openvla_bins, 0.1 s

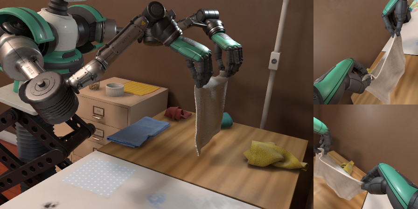R 121 -67 910, 16 88 45, 94 1 -35, 0, tips 14 41 126, 24 52 126, 3 52 126, -12 47 122, -28 49 109. L 228 -105 1083, 4 99 16, -52 -12 85, 0, tips 18 -42 122, 20 -59 126, 4 -56 125, -13 -53 122, -27 -54 109. Base. Camera 670, 7 -94 -33

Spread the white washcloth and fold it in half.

137 133 124 128 128 127 0 128 128 128 128 128 128 128 128 128 128 128 128 128 128 128 137 134 124 127 128 128 0 128 128 128 128 128 128 128 128 128 128 128 128 128 128 128 128 128 128
